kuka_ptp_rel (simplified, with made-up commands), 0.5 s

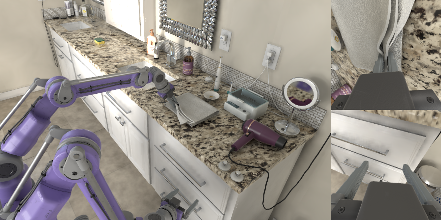R joints 27 28 159 69 48 -79, 464 -274 795, 85 31 -42, 34 -94 0, 80. L joints -3 40 85 -2 50 -87, 726 137 920, 51 -1 -86, -86 2 -51, 9. Torso joints 233. Camera 58 -675 1618, 49 66 -58, 81 -59 1

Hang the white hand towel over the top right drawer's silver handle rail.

L: PTP_REL {A1 -0.97, A2 -5.92, A3 -8.17, A4 -2.90, A5 -10.52, A6 3.21}
L: GRIP(4.5)
